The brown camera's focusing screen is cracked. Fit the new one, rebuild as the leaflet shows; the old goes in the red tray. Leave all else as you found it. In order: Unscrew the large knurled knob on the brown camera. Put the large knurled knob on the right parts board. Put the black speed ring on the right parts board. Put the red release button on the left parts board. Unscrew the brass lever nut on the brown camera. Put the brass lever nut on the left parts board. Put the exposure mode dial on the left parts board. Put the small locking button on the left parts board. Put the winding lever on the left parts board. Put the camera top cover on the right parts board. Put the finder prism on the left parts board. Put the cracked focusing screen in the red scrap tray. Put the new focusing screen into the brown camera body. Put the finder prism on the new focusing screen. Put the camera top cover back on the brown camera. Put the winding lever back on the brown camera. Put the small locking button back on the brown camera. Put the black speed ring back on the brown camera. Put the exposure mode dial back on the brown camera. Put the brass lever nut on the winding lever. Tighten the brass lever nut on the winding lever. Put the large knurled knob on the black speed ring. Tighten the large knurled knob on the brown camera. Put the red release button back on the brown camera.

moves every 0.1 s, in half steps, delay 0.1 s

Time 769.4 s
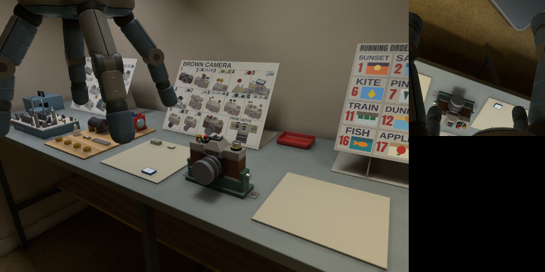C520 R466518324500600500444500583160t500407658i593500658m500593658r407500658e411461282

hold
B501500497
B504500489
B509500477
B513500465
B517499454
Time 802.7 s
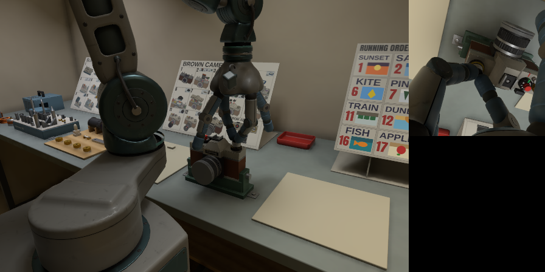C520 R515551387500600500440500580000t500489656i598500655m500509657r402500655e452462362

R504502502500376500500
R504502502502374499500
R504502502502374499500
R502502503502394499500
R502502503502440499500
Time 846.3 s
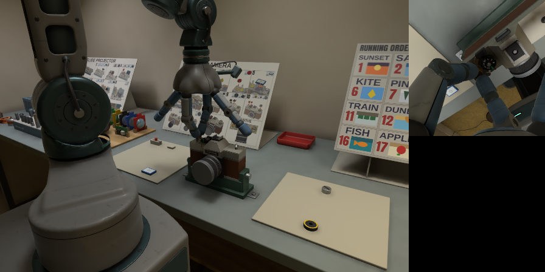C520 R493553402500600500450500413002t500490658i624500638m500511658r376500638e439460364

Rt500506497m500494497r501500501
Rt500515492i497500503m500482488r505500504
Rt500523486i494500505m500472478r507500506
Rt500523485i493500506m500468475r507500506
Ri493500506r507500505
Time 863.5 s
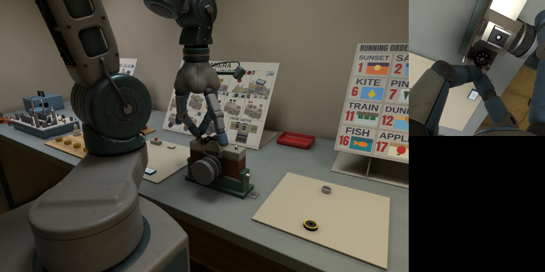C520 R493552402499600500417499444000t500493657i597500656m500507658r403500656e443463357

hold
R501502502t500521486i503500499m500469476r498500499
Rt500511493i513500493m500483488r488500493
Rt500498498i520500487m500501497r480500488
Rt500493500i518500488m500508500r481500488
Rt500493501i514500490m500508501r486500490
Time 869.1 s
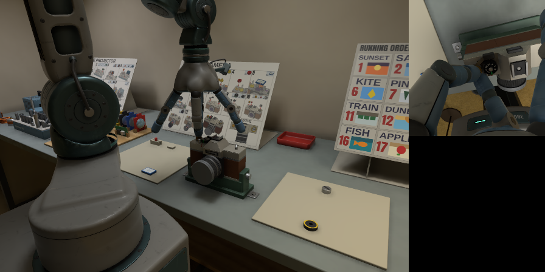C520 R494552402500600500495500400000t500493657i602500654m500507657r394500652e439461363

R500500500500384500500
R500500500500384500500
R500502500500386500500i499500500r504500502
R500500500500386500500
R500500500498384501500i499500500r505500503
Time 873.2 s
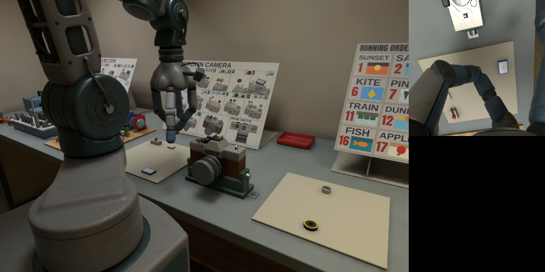C520 R477554415500600499401500513000t500493657i597500656m500507658r400500655e440461359

R427546553503610500500
R430550550503606500500
R438556544501588502500
R449558535501564502500
R470560524503536500500
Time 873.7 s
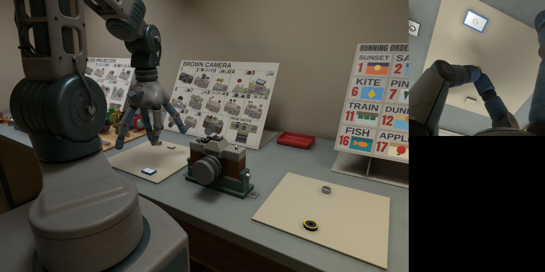C520 R459567427500600499448501585000t500493657i597500656m500507658r401500655e438461370

R486560511503514500500
R495548504
R500530500
R502516499
R502508499m500466473r499500499
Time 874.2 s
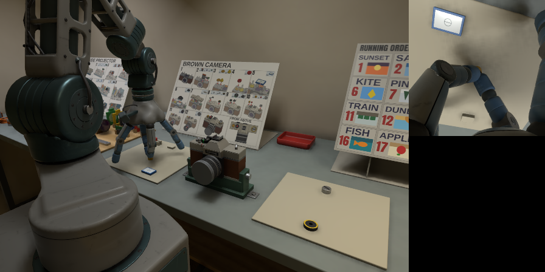C520 R456579430500600500458500591000t500493657i597500656m500507658r401500655e440463380

R501504502t500515490i507500497m500475482r493500496
Rt500502497i518500490m500493494r486500492
Rt500493500i521500487m500506499r483500489
Rt500492501i517500488m500509500r486500490
Ri513500490
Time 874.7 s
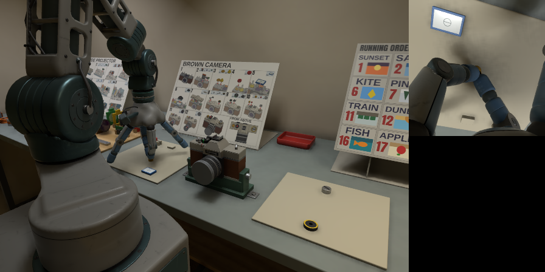C520 R456580430500600500457500590000t500490656i614500646m500509656r386500647e440464381

Rm500505501r494500494
Rr494500495
Rr495500495
hold
hold
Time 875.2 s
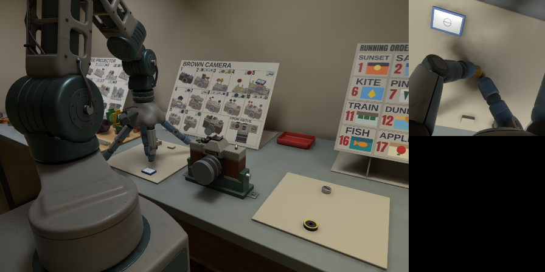C520 R456580430500600500457500590012t500485657i624500638m500515657r377500639e440464380

R500486500
R502470499
R506454495e485492468
R514444489
R530438479t500505498i499500501m500493497r501500501
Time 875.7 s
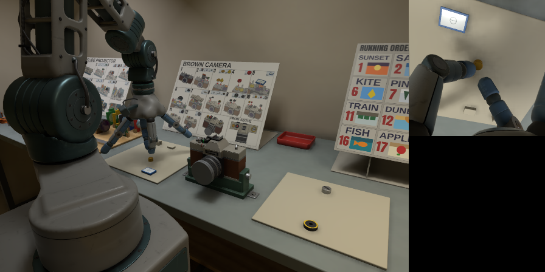C520 R457573429500600501457500590012t500485657i624500638m500515657r376500638e439463376

R548440467498502501500t500501500i500500499m500499500r500500499
R565442454498506501500t500506497i499500501m500491495r502500501
R576446445499506498500t500498501i501500499m500502502r499500499
R587450439499506498500
R593452434498506501500
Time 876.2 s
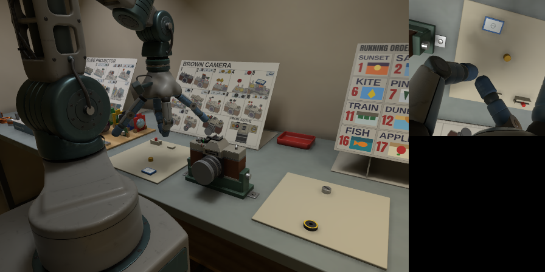C520 R469558420500600501460499592002t500489655i624500638m500510655r377500639e437460364

R593456434498508501500
R589462438497506500500
R573470447497504500500m500501500
R559478459497504500500
R542488472
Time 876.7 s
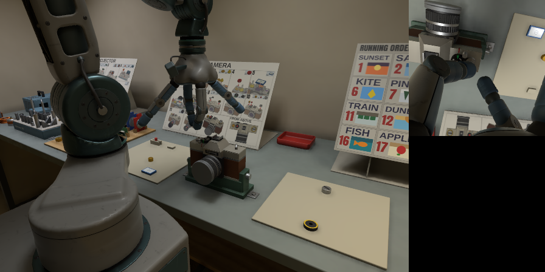C520 R493547403499600501465499594009t500485657i625500638m500514658r375500638e438461360

R526498482
hold
hold
R500500500
hold
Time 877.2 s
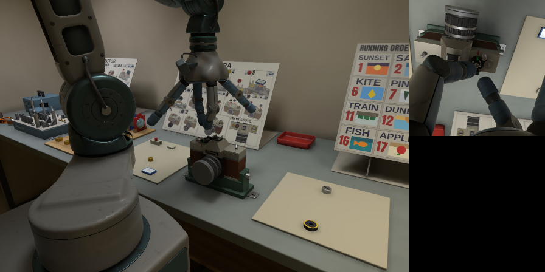C520 R497546399500600500465500594010t500485657i625500638m500515658r375500638e440461361

hold
R500516500
R500530500
R500534500
R500528500
R500518500502500499500
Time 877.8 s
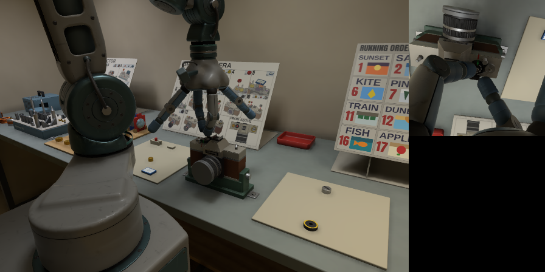C520 R498551399500600499465500594010t500485657i625500638m500515658r375500638e441461362

R500508500
R502502499
hold
Rt500504500m500495500
hold
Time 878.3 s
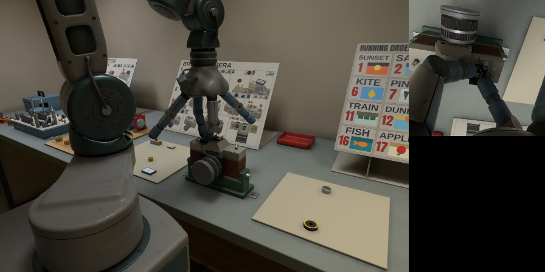C520 R498554399500600500465500594010t500486657i625500638m500514658r375500638e442461363

Rt500504500m500495500
Rt500505500m500495500
Rm500495500
Rt500501500m500498499
Rt500506496i498500502m500489493r503500503
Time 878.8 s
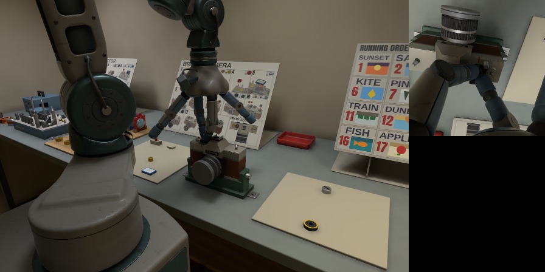C520 R498553399500600500465500594001t500490658i625500638m500510659r375500638e442461363

Rt500512492i495500505m500480487r507500506
Rt500516490i493500506m500475483
Ri493500506r507500506
Ri493500505r507500505
Ri493500505r507500505
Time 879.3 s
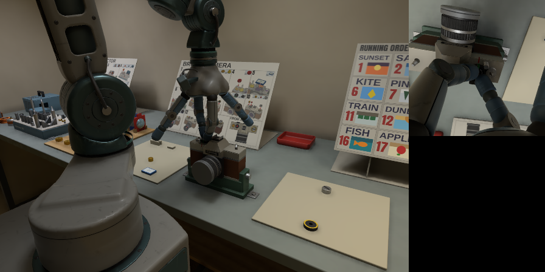C520 R498554399500600500465500594001t500490658i618500644m500510658r383500644e442461363

Ri493500505r507500505
Ri493500505r507500505
Ri493500505r507500505
Rt500517489i493500504m500472481r507500504
R500500500t500519488m500471479r503500502
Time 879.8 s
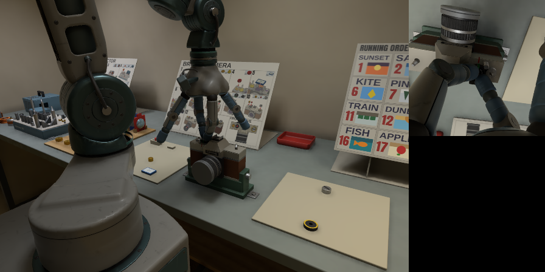C520 R498554399500600500465500594001t500490658i607500651m500510658r393500652e442461363

R500498500t500519487m500470478
Ri496500502r502500501
R500496500i495500502r501500500
Rt500514491m500475482
Ri496500502r501500500
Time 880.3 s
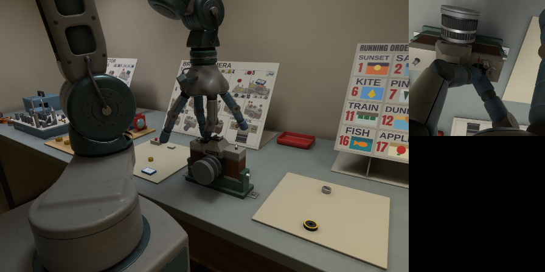C520 R498553399500600500465500594000t500494655i600500654m500505656r397500653e442461362

Rr504500502
R500498500m500474481r505500502
hold
Rr503500501
R500498500t500510494i494500502m500481487r508500503
Rt500504498i492500503m500491494r508500503
R500498500t500498501i494500503m500500499r507500503
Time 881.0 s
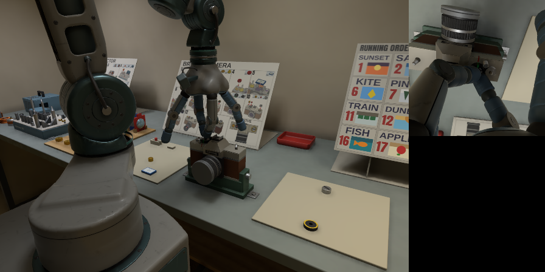C520 R498553399500600500465500594000t500494655i597500656m500506656r402500655e442461362

R500498500t500498501i505500498r495500498
R500496500t500498500i512500494r488500495
R500496500i515500493r485500493
R500494500t500503498i513500493m500494496r487500493
R500492500t500510494m500483489
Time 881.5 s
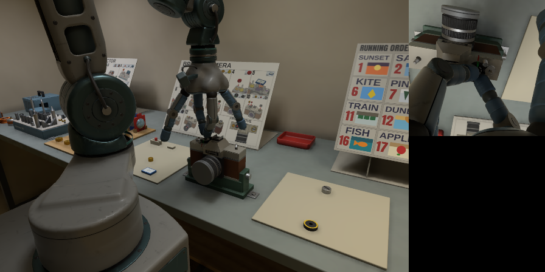C520 R498552399500600500465500594000t500491656i601500654m500508656r399500654e441461362

R500490500t500499502i519500486m500500502r481500486
R500490500
Rm500502502
Rt500502500
Rt500504497i501500499m500492495r499500500
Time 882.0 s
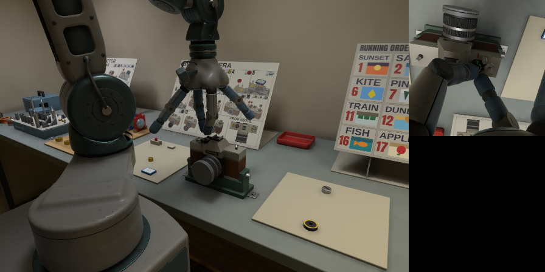C520 R498550400500600500465500594000t500490658i622500640m500508658r378500640e441461362

Rt500511492i497500503m500480487r504500504
Rt500517488i493500506m500471479r507500506
Rt500514490i494500505m500477482r505500504
Rt500505496i499500501m500490492r500500499
Rt500494501i504500496m500507500r495500495
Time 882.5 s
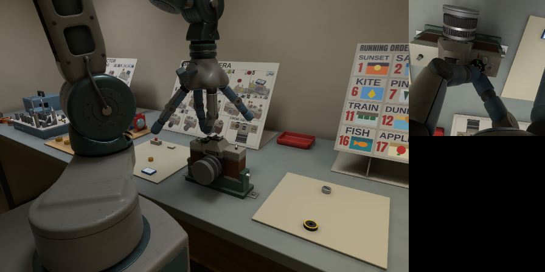C520 R498550400500600500465500594000t500492655i618500643m500505656r382500644e441461362

Rt500490502i506500495m500513502r494500495
Rr496500497
Rt500495502m500508502
R502494499t500500501m500502501r499500499
R502486499
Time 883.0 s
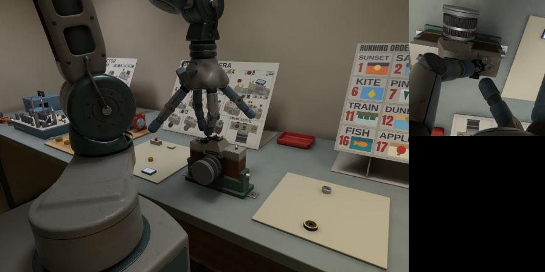C520 R498550400500600500465500594015t500482657i624500638m500517657r376500638e441461362

R500486500m500499500
Rt500501500m500499500
Rt500501500m500499500
Rm500499500
Rt500501500m500499500
R502502499t500501500m500498500
R502512499e500496510
